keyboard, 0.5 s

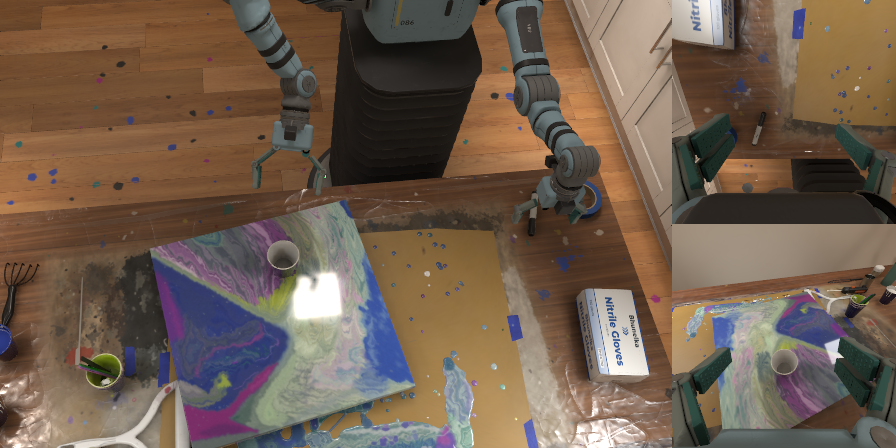R -38 1253 748, -8 58 -81, -99 0 10, 120. L 541 1319 736, 0 100 0, -99 0 -13, 120. Camera 1557, 5 88 47, 100 -5 0

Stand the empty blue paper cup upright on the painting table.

R> f45 L> f46
